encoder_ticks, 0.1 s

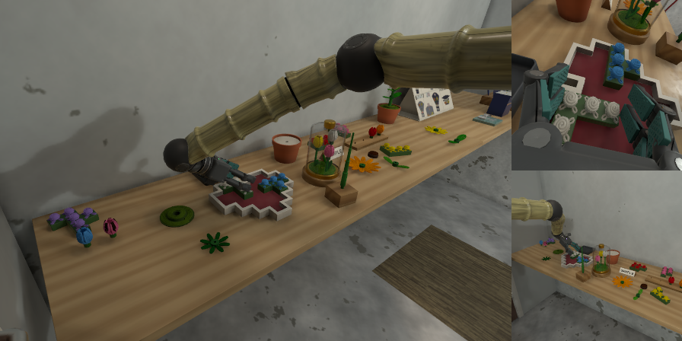R joints 83 8 57 55 73 105 148, 875 -186 67, -9 -82 -56, -99 12 -1, 81. Torso joints 745. Base. Camera 261 361 555, 62 -62 -49, -69 -72 3
2987,2138,2692,2678,2875,3238,3730,81,745,0,0,2048

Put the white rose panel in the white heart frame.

2988,2139,2692,2679,2874,3238,3731,104,745,0,0,2048
